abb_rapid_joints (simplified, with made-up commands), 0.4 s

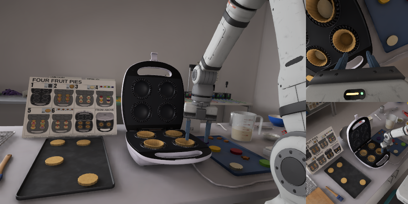R joints 8 15 123 1 42 20, 472 -58 106, 1 1 -100, -48 -88 -2, 56. Torso joints 531. Base. Camera -102 352 327, 92 -37 -15, -36 -93 7
MoveAbsJ [8.4,14.6,123.3,1.2,41.7,19.5], v10, fine, tool0;
g_MoveTo 55.7;
Set_torso [530.6];
Set_base [0.0,0.0,0.0];

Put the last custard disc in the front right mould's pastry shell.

MoveAbsJ [24.4,14.3,126.8,0.2,38.5,18.1], v300, fine, tool0;
Set_base [0.2,0.0,0.0];
